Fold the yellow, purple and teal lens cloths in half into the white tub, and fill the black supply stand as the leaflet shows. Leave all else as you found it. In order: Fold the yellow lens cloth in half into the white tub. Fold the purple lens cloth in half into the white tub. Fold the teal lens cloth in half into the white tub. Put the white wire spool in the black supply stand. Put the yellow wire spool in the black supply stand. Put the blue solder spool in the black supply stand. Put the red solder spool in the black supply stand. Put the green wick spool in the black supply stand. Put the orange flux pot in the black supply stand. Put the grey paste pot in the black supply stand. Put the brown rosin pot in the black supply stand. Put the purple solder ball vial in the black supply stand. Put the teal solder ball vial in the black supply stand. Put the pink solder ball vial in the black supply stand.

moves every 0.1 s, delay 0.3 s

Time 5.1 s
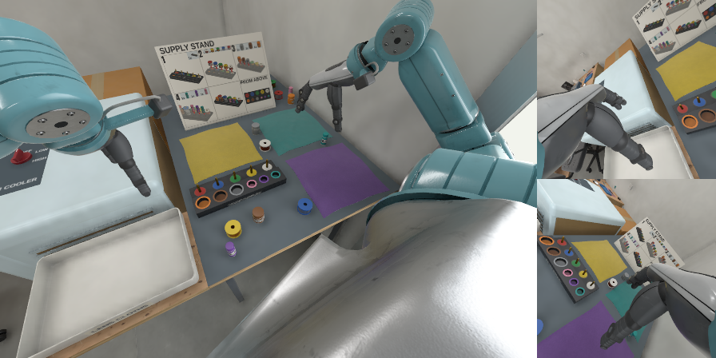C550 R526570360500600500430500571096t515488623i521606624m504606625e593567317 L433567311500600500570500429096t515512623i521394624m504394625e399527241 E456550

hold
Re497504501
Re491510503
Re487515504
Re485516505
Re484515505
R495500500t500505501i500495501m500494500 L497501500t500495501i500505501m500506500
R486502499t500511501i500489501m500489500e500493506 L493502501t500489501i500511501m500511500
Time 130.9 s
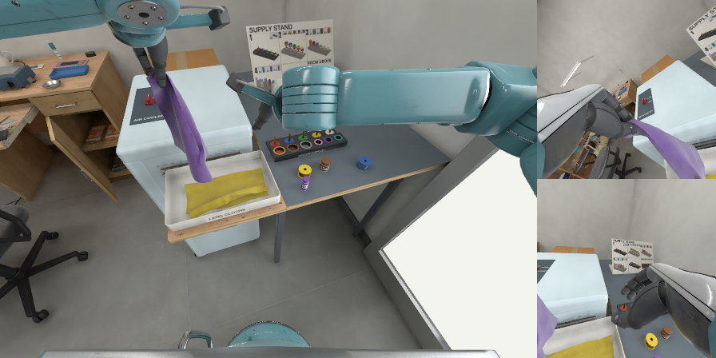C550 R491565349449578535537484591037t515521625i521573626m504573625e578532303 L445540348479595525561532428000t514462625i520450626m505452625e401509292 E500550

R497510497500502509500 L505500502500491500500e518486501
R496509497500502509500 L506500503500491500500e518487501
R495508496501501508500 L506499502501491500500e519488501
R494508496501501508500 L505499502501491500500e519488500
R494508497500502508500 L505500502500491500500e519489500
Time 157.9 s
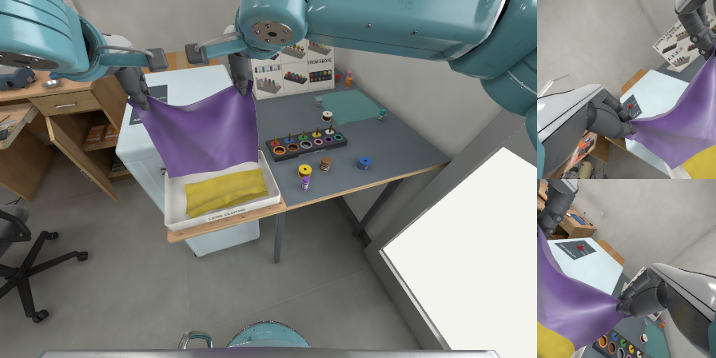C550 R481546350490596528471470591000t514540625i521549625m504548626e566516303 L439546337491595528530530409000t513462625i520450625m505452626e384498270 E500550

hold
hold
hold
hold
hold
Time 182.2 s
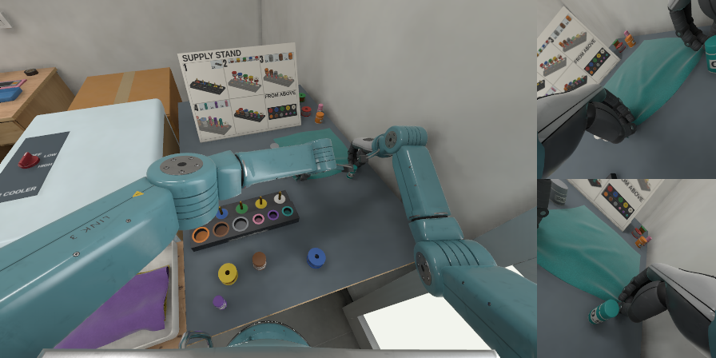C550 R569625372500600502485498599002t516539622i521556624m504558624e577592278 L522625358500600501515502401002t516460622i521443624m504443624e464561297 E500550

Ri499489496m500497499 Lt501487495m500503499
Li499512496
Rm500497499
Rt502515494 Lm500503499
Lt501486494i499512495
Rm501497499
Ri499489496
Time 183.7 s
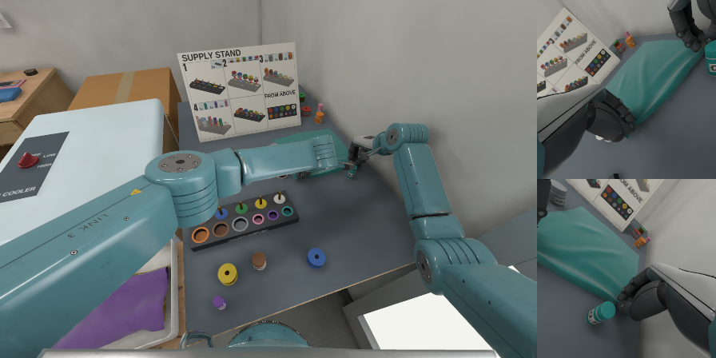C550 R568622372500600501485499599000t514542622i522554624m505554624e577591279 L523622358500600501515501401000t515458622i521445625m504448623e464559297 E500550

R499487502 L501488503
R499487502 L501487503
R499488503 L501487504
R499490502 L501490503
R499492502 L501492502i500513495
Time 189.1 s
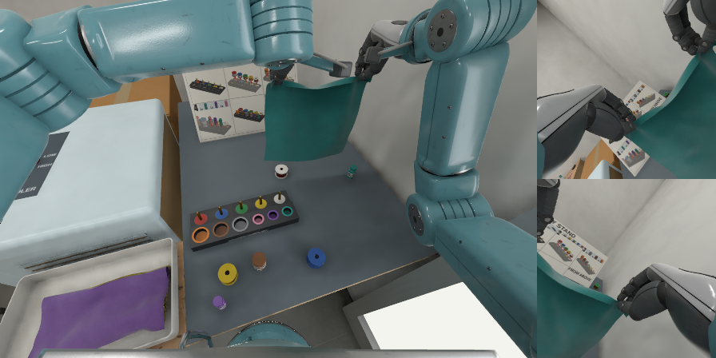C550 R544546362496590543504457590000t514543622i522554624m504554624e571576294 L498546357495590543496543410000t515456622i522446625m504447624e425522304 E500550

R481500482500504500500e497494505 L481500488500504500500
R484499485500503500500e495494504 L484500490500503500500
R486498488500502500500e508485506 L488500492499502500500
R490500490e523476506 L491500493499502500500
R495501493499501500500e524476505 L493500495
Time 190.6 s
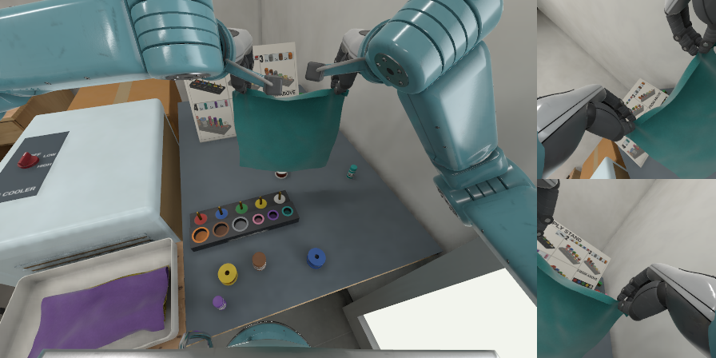C550 R529545347500590543513457589000t514543622i522554624m504554624e578563298 L483545347500590543487543411000t515456622i522446625m504447624e407523299 E500550

hold
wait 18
B497502501
B492508504
B485514508
B478521513
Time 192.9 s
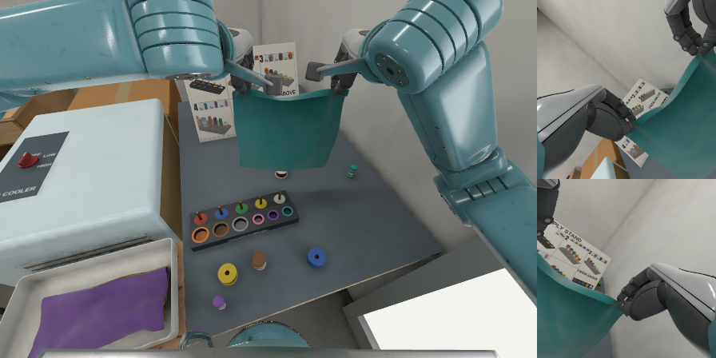C550 R529545347499590543513457589000t514543622i522554624m504554624e578563298 L483545347500590543487543410000t515456622i522446625m504447624e407523300 E500550

B471527516
B466532519
B461535521
B457539524
B453542526
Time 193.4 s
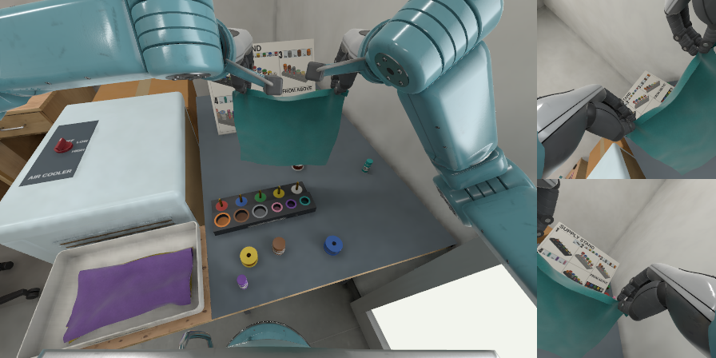C550 R529545347499590543513457589000t514543622i522554624m504554624e581563300 L483545347500590543487543411000t515456622i522446625m504447624e410523302 E500550

B451544527
B451545527
B451545527
B452543526
B454541525
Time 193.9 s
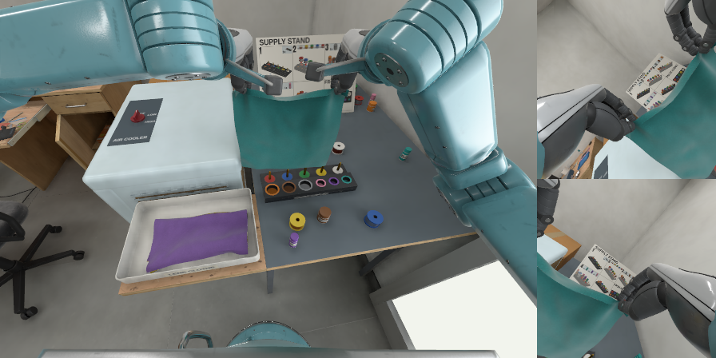C550 R529545347500590543513457589000t514543622i522554624m504554624e578563299 L483545347500590543487543411000t515456622i522446625m504447624e407523300 E500550

B457539523
B461535521
B467531519
B473526516
B479520512
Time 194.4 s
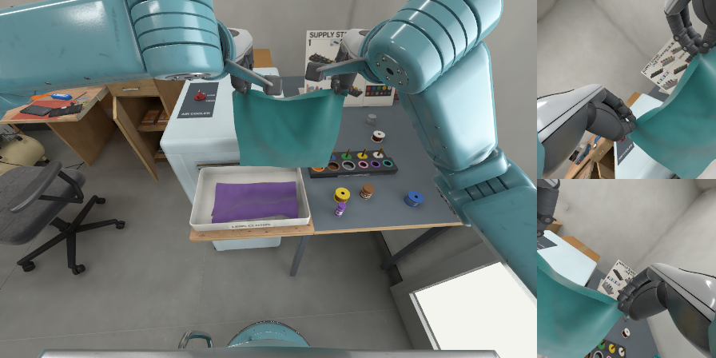C550 R529545347500590543513457589000t514543622i522554624m504554624e581563300 L483545347500590543487543411000t515456622i522446625m504447624e410523302 E500550

R501501501500500500500 B485513508
B492507504
L502501501500500501500
hold
hold
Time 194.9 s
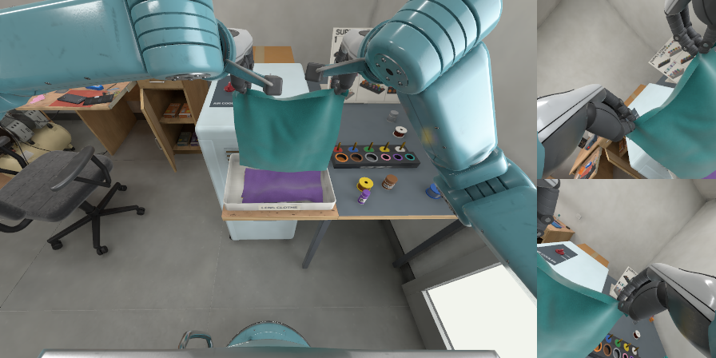C550 R529545347500590544513457589000t514543622i522554624m504554624e579563299 L483545347500590543487543411000t515456622i522446625m504447624e407523300 E500550

hold
R500499499
hold
L500500500
hold
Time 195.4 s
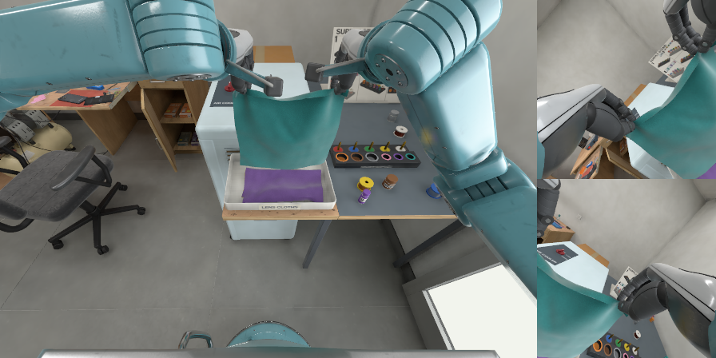C550 R529545347500590544513457589000t514543622i522554624m504554624e578563299 L483545347500590543487543411000t515456622i522446625m504447624e407523300 E500550

hold
hold
hold
hold
hold
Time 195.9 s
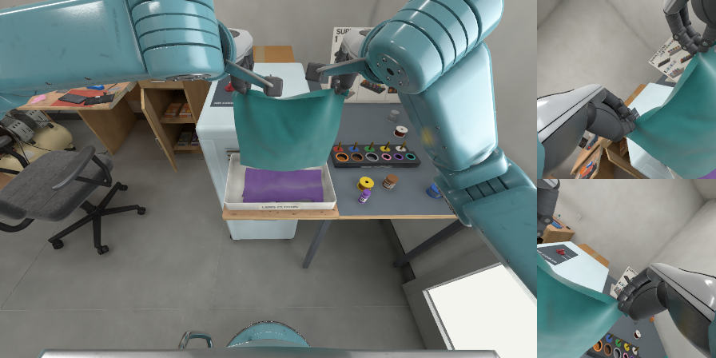C550 R529545347500590544513457589000t514543622i522554624m504554624e578563298 L483545347500590543487543411000t515456622i522446625m504447624e407523299 E500550

hold
hold
hold
hold
R500501500 L500501500
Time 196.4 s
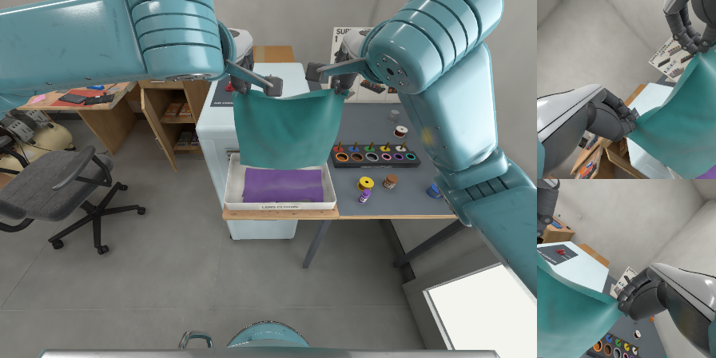C550 R529545347500590544513457589000t514543622i522554624m504554624e578563298 L483545347500590543487543411000t515456622i522446625m504447624e407523299 E500550

R500504499499500500500 L500504499499500500500
R500508498497500500500e504500499 L500508497497500500500
R500513496495499500500e508498498 L500513495495499500500
R501517495493499500500e510497497 L500517494493499500500
R501518494492499500500e511496497 L500518493492500500500
R500518493492500500500e510495498 L499518493492500500500
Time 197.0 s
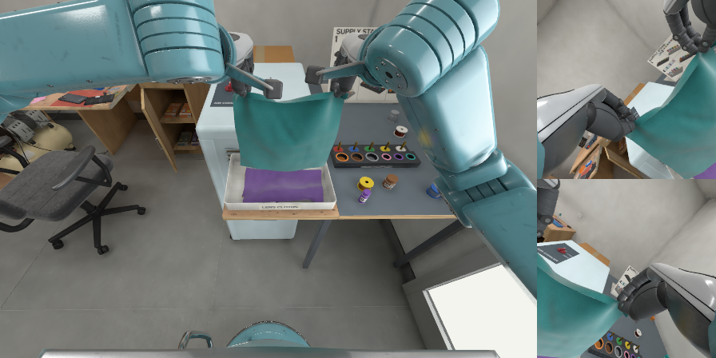C550 R529549346500592540513460591000t514543622i522554624m504554624e580563298 L483549346499592540487539409000t514456622i522446625m504447624e407524300 E500550

R500518493492500500500e508497498 L500518493492500500500
R500518495492500500500e507498498 L500518495493500500500
R500518501493500500500e507497498 L500518500493500500500
R500518507494500500500e508495498 L500518506493500500500
R500517511494500500500e508493499 L500517511494500500500
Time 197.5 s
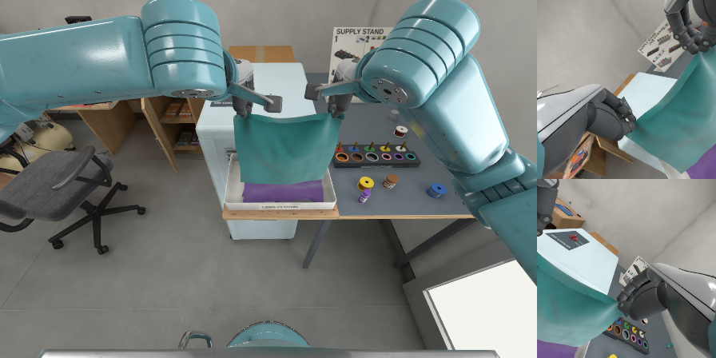C550 R529559342500596526512474596000t514543622i522554624m504554624e585561296 L483558342499596526488526404000t515456622i522446625m504447624e407528300 E500550

R500515513495500500500e506492499 L500516514496500499500
R500514514496500500500e504497499 L500514515497500499500
R500513515497500500500 L499513515497500500500
R500514516498500500500 L500514515497500500500
R500514516498500501500 L500514516498500500500
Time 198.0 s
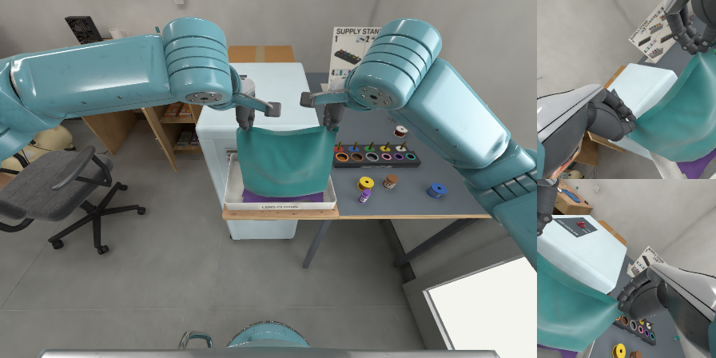C550 R529567347500599517512483598000t514543622i522554624m504554624e588558296 L483567346500598517488517402000t515456622i522446625m504447624e408533301 E500550

R500514515498500500500 L500514515499500500500
R500514514498500500500 L500514514498500500500
R499514514 L500513514
R500514515499500500500 L500514515499500500500
R500514515499500500500 L500514515499500500500
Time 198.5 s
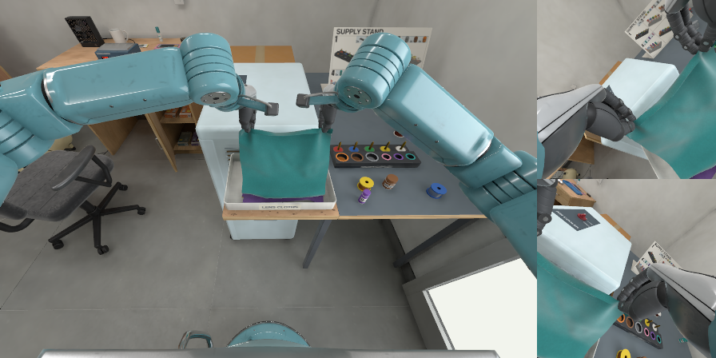C550 R529575356500599512512488599000t514543622i522554624m504554624e586560296 L483575355500599512488512401000t515456622i522446625m504447624e410537302 E500550

R500514514 L499514515499500500500
R500514514499500500500 L499514514499500500500
R500514514 L500515514
R500515514 L500514514
R500515514 L500514514499500500500
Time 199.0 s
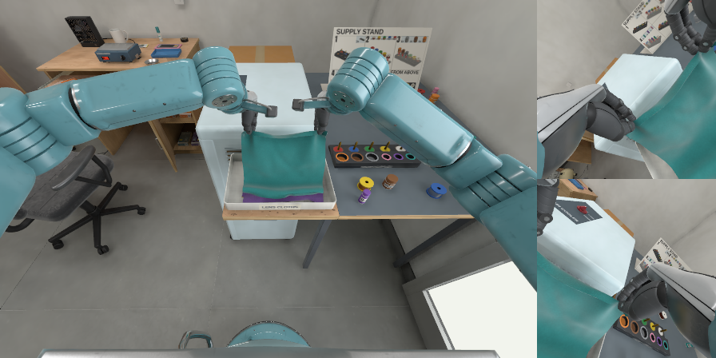C550 R529582363500599510512490599000t514543622i522554624m504554624e584562297 L482582362500600510488510401000t515456622i522446625m504447624e413541303 E500550

R500514514499500500500 L500515514e507504502
R500514514 L500514514e507503502
R500512512 L500512512
R500510509 L500510509
R499507506 L500507507
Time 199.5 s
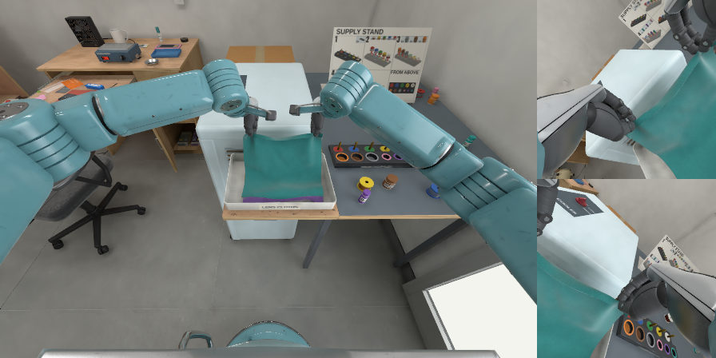C550 R529590371500600508512492599000t514543622i522554624m504554624e580564297 L482590370500600508488508401000t515456622i522446625m504447624e417543304 E500550

R499505505 L500505505
L500503502
hold
hold
hold
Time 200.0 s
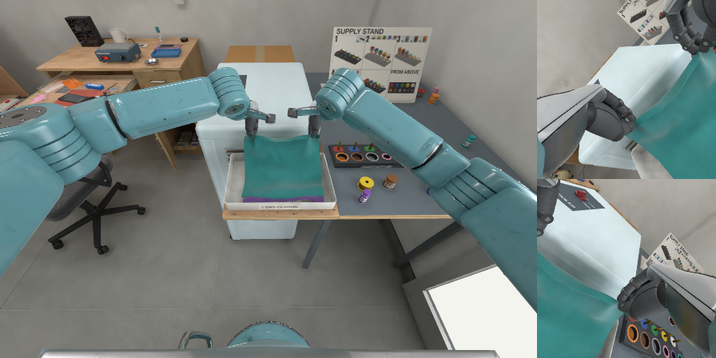C550 R529594374500600508512492599000t514543622i522554624m504554624e578565298 L482594374500600508488508401000t515456622i522446625m504447624e419545304 E500550

hold
R501501496 L500500496499500500500
R501501492499500500500 L500500492
R500501487498500500500 L500501487499500500500
R500503484 L500503484498500500500
R500505482498500500500 L500504483
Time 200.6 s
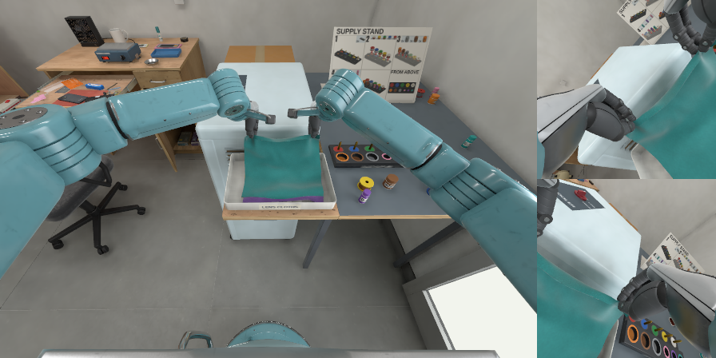C550 R529594373500600508512492599000t514543622i522554624m504554624e579565297 L482594372500600508488508401000t515456622i522446625m504447624e418545304 E500550

R500505482497500500500 L501505483498500500500
R500506483497500500500 L500506483497500500500
R500507484 L500508483497500500500
R500509484497500500500 L500509484497500500500
R500510485 L500510484497500500500e496501498
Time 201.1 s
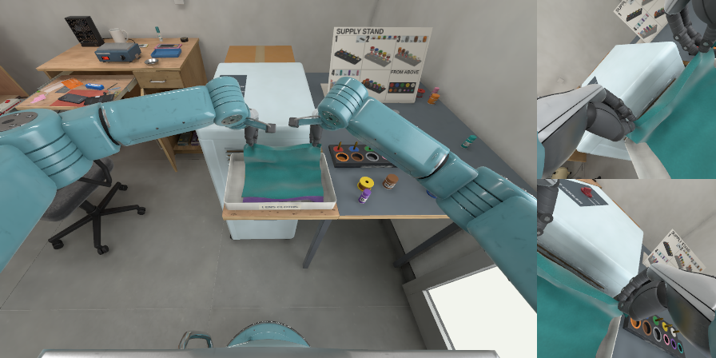C550 R529596364500600505512495599000t514543622i522554624m504554624e583568294 L483596364500600505488505401000t515456622i522446625m504447624e414547302 E500550

R500510485497500500500 L500510485497500500500
R500511485497500500500 L500510486497500500500
R500513486497500500500 L500512486
R500512488497500500500 L500513487498500500500
R500513488497500500500 L500514487497500500500
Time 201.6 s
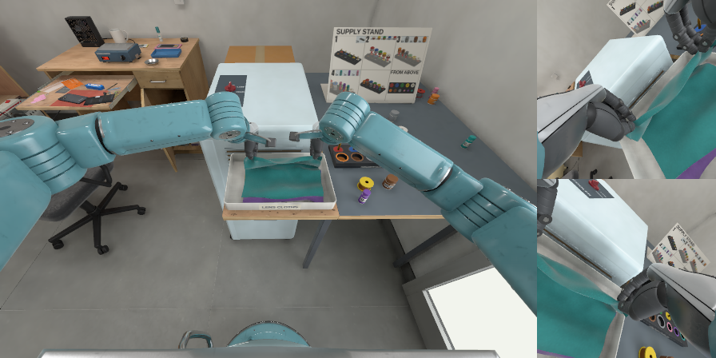C550 R529602355500600500512500599000t514543622i522554624m504554624e585572291 L483602355500600499488499401000t515456622i522446625m504447624e412549301 E500550

R500513488498500500500 L500513488497500500500
R501514488498500500500 L500514488497500500500
R500514488497500500500 L500514489
R500515489497500500500 L500514489498500500500
R500514490497500500500 L500515489497500500500
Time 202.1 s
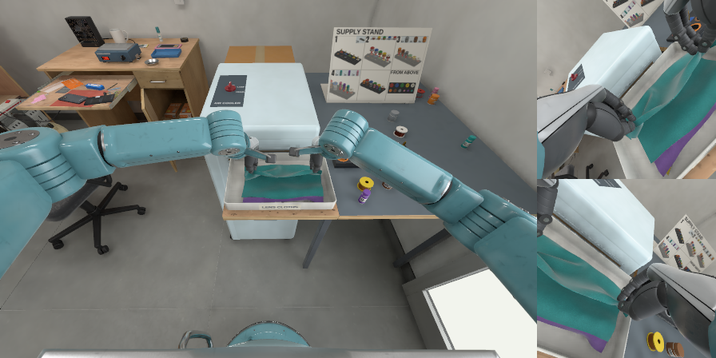C550 R529608349500600496512504599000t514543622i522554624m504554624e587576288 L483608348500600495488495401000t515456622i522446625m504447624e410553300 E500550

R500512491 L500513491497500500500
R500510493498500500500 L500510493498500500500
R500508495 L500507495
R500506496 L500505497499500500500
hold
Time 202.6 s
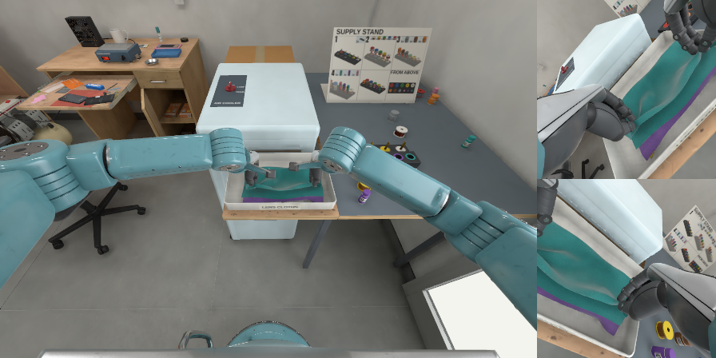C550 R529616343500600491512509599000t514543622i522554624m504554624e588579285 L483616342500600491488491401000t515456622i522446625m504447624e410557299 E500550

hold
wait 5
R500501499 L500501498
R500502497 L500502496
R500503495 L500503495e499498501
R500502496 L500503496e500498501
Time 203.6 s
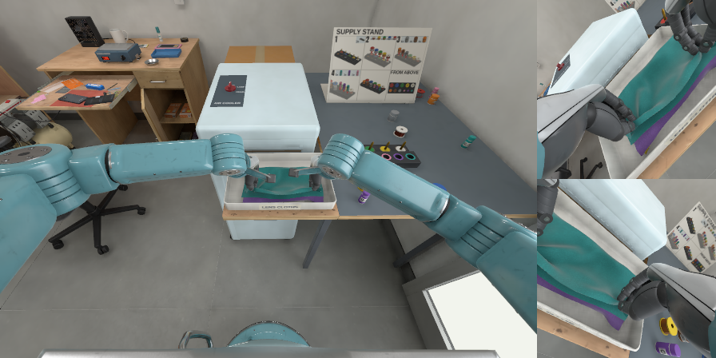C550 R529617342500600490512510599000t514543622i522554624m504554624e588580284 L483617342500599490488490401000t515456622i522446625m504447624e410558299 E500550

R500501498
R500500499
hold
hold
hold
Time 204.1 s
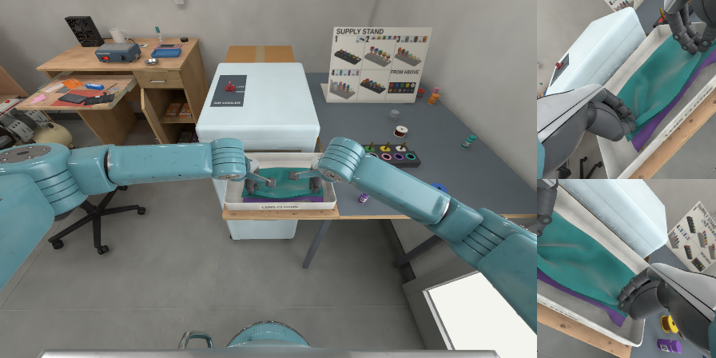C550 R529618340500600490512509599000t514543622i522554624m504554624e589580284 L483618340500599490488490401000t515456622i522446625m504447624e410557299 E500550

hold
L500499500i498512495
R500499501t502506498i498495498m500501500 Lt502494498i498506497m500500499
Rt501492501i499507500m500509501 L500498501t501509502i499494500m500490501
R500498501t501482502i499515501m500515501 Lt501519502i499485500m500484501
Rt502480502i500516501m500514501 L500498501t501522502i499485500m500484501
R500498501 Lt500515501m500491500
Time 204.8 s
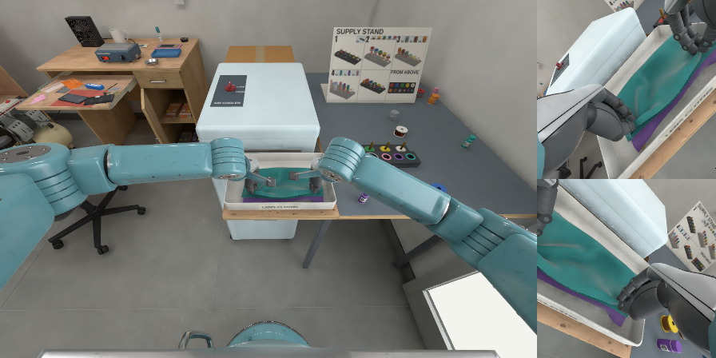C550 R529618341500600490512510599002t514541622i521556624m504559624e589580284 L483617340500599490488490401001t515459622i521443625m504442624e410557299 E500550

Rt500494500i500504500 L500499501t500506500i500496500m500497500
R500499501 L500499501
R500499501
R500498501 L500499500
L500499500
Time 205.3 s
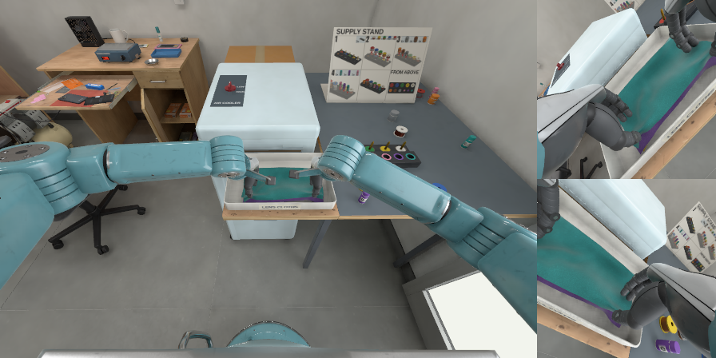C550 R529617341500600490512510599031t515524624i521570625m504570625e588580284 L483617340500599490488490401032t515477624i521430625m504430625e410557299 E500550

hold
hold
R500494501 L500494501501500500500
R500488502501500500500 L500487502
R500481504502500500500 L500481504502500500500
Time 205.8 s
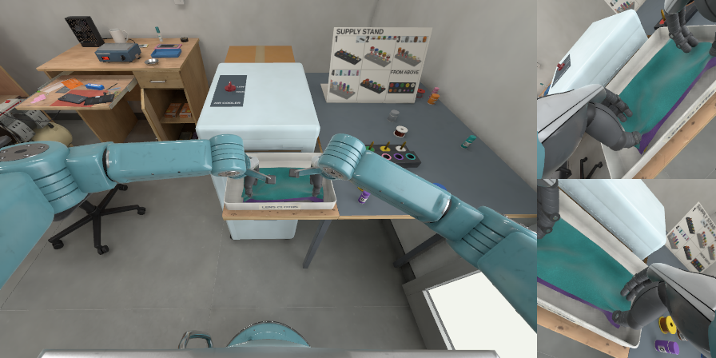C550 R529616341500600490512510599032t515523624i521570625m504570625e588579284 L483616340500600490488490401032t515477624i521430625m504430625e410557299 E500550

R500477506503500500500e501489508 L500477506503500500500
R500474507504500500500 L500474508504500500500
R500475507504500500500 L500475508504500500500
R500478507503500500500 L500478507503500500500
R500482507503500500500 L500483506503500500500
